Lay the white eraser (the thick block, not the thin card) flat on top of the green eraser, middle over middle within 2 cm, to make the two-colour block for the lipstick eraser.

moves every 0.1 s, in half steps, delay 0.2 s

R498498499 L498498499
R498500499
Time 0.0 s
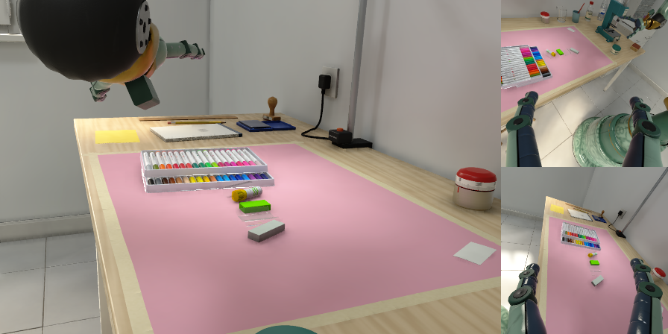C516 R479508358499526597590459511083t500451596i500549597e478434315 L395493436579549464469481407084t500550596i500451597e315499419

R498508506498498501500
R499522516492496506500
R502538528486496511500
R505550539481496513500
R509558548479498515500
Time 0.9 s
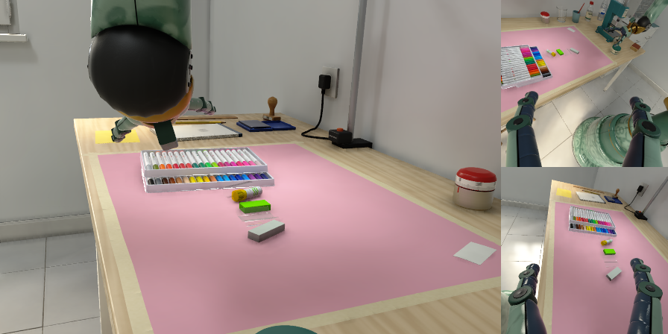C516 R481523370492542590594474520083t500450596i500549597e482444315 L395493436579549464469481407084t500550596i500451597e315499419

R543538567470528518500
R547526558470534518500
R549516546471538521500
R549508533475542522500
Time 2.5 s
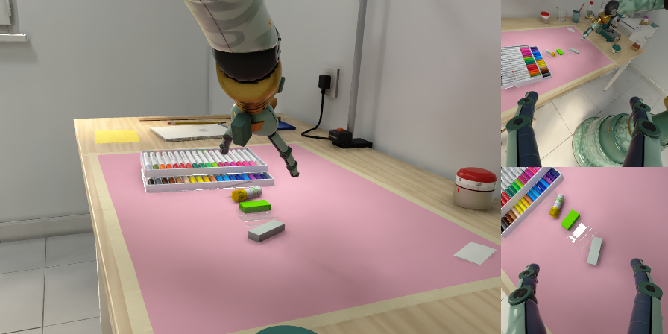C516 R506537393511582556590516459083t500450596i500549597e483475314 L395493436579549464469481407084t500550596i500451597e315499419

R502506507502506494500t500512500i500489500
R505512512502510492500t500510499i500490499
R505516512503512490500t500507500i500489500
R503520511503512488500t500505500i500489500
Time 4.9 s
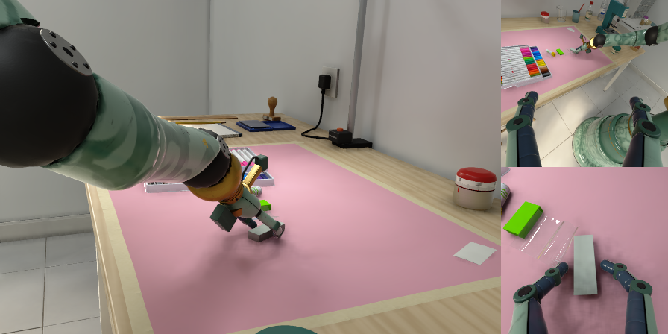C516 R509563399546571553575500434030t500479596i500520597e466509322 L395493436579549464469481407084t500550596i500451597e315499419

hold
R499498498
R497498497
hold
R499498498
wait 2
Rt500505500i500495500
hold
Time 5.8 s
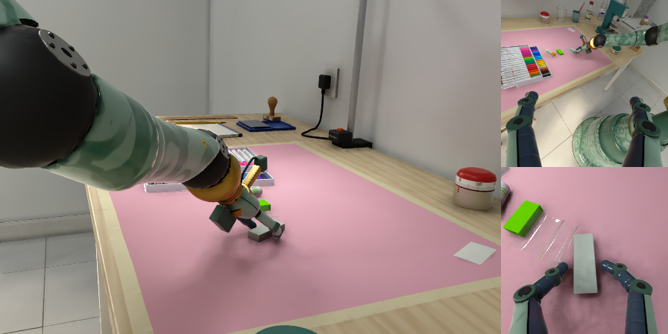C516 R509563399546571553575500434030t500479596i500520597e466509322 L395493436579549464469481407084t500550596i500451597e315499419

Rt500505500i500495500
Rt500505500i500494500
Rt500505500i500495500
Rt500505500i500494500
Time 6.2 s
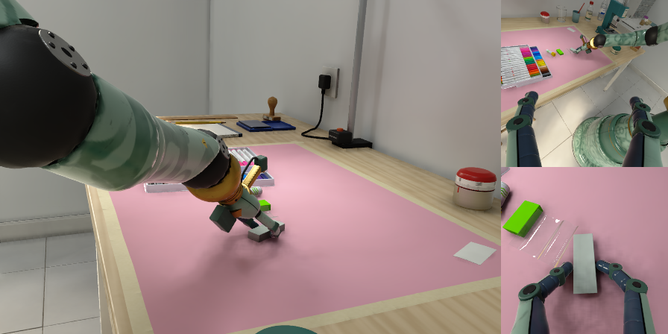C516 R509563399546571553575500434020t500484596i500516597e466509322 L395493436579549464469481407084t500550596i500451597e315499419

Rt500504499i500494498
Rt500508496i500486494
Rt500513493i500479489
Rt500514493
R498494499t500515494i500480490
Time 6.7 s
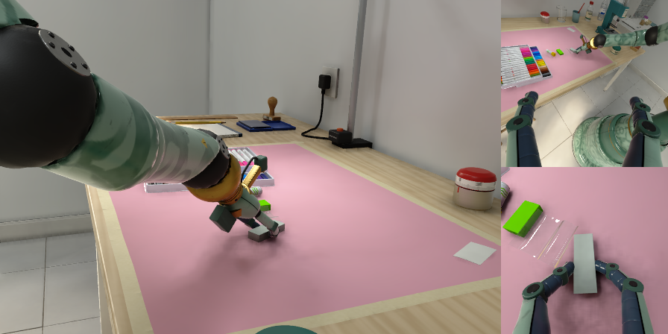C516 R509563399546571553575500434015t500486596i500513597e466509322 L395493436579549464469481407084t500550596i500451597e315499419

R498478501500502500500t500514494
R497462512500508500500
R492452533500520500500
R488450555500532500500
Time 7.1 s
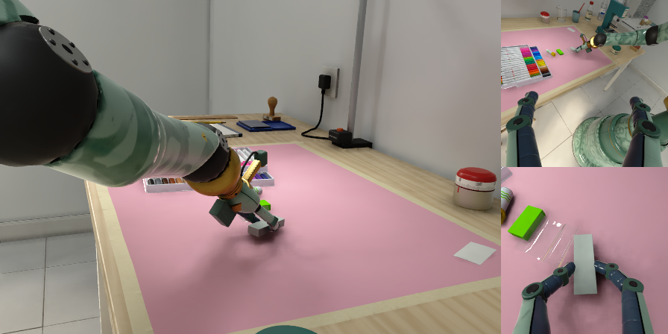C516 R509560399547571552574500433014t500487596i500512596e467508321 L395493436579549464469481407084t500550596i500451597e315499419

R483462570500538500500e477532583
R484478576501538498500
R485496571501532498500
R487508557500526500500
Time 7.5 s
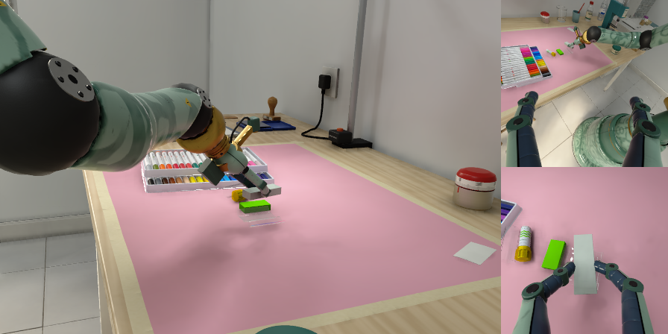C516 R506552411558571540557500418014t500487596i500512596e464513332 L395493436579549464469481407084t500550596i500451597e315499419

R491516537500518500500
R494520519500512500500
R496512505
R498504499
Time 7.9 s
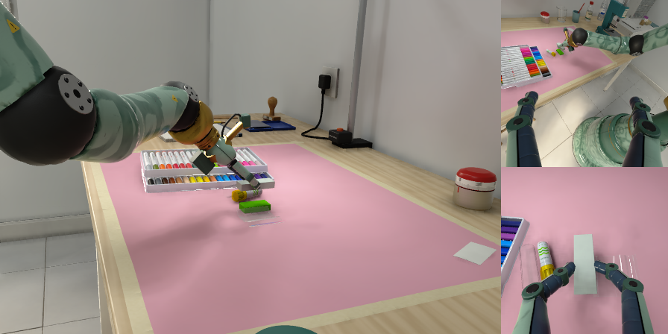C516 R504554422564571529542500409014t500487596i500512596e457516349 L395493436579549464469481407084t500550596i500451597e315499418

hold
hold
R501512498
R503524497
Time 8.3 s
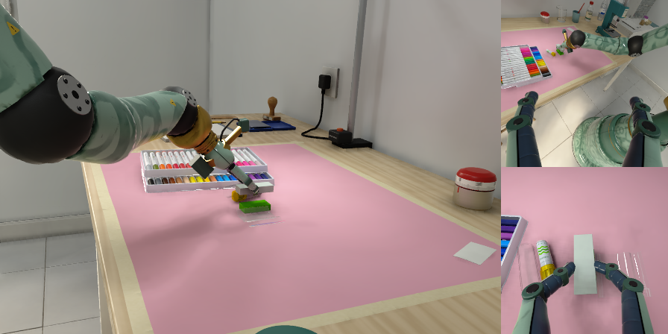C516 R504556423565571528540500408014t500487596i500512596e456517351 L395493436579549464469481407084t500550596i500451597e314499418

R501524498 L499498498
R499516498
hold
R501500498
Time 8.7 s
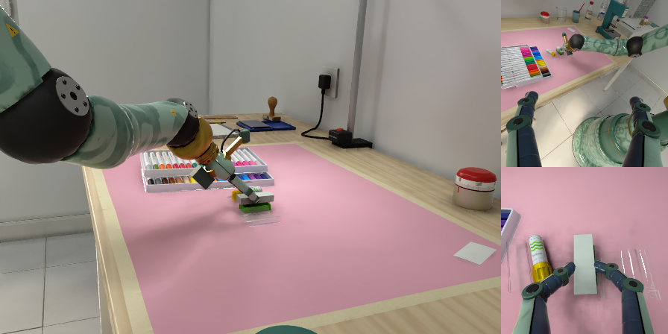C516 R504560423564571528540500408014t500487596i500512596e455517352 L395493436579549464469481407084t500550596i500451597e314499418

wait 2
Rt500510496i500484494
Rt500504499i500494498
Rt500499500i500501500
Rt500497500i500503500
Rt500495500i500505500
Rt500491500i500509500
Rt500493500i500507500
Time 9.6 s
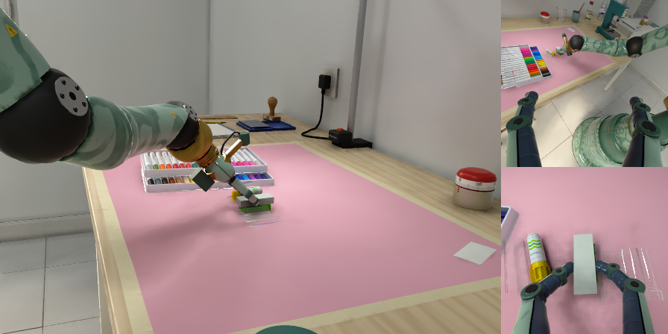C516 R504561423564571528540500408018t500485596i500514597e455517352 L395493436579549464469481407084t500550596i500451597e314499418

hold
Rt500499500
hold
R499496498
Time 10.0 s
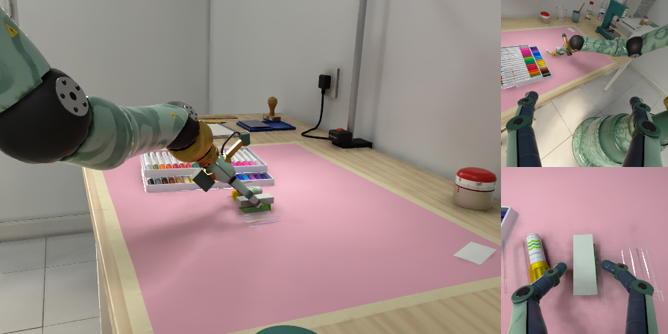C516 R505561423564571528540500408034t500477596i500522597e455517352 L395493436579549464469481407084t500550596i500451597e314499418

R495484496
R491466495
R482446490e512498481
R473430486
R466426482
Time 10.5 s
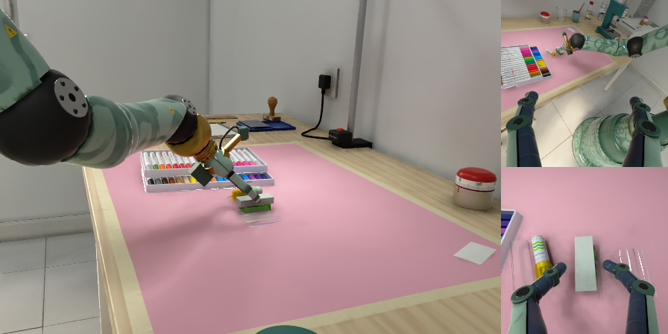C516 R504557422564571528540500408034t500477596i500522597e455517351 L395493436579549464469481407084t500550596i500451597e314499418

R462430480
R465442483
R472456488
R484476491
